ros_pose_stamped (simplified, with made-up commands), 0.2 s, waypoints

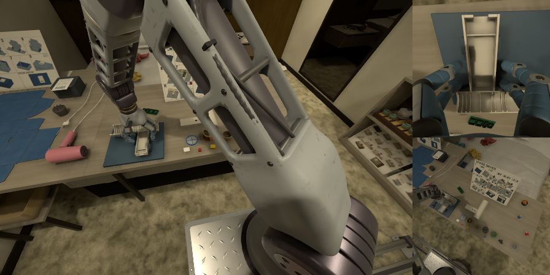R 753 358 54, 0 0 -100, 2 100 0, 65, tips 19 -41 147, 18 41 146, -18 41 147, -18 -44 147. Base. Camera 292 175 559, 62 -12 -78, -20 -98 0
pose: {position: {x: 0.7530, y: 0.3582, z: 0.0537}, orientation: {x: 0.012, y: 1.000, z: 0.001, w: 0.001}}
gripper: {position: 0.0654}
thumb: {thumb_x: 0.0186, thumb_y: -0.0407, thumb_z: 0.1466}
index: {index_x: 0.0184, index_y: 0.0406, index_z: 0.1464}
middle: {middle_x: -0.0184, middle_y: 0.0406, middle_z: 0.1465}
ring: {ring_x: -0.0184, ring_y: -0.0441, ring_z: 0.1466}
base: {forward: 0.0000, left: 0.0000, turn_left: 0.000}

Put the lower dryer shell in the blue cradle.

pose: {position: {x: 0.7642, y: 0.3443, z: 0.0796}, orientation: {x: 0.012, y: 1.000, z: 0.001, w: 0.001}}
gripper: {position: 0.0675}
thumb: {thumb_x: 0.0186, thumb_y: -0.0419, thumb_z: 0.1466}
index: {index_x: 0.0184, index_y: 0.0421, index_z: 0.1464}
middle: {middle_x: -0.0184, middle_y: 0.0420, middle_z: 0.1465}
ring: {ring_x: -0.0184, ring_y: -0.0426, ring_z: 0.1466}
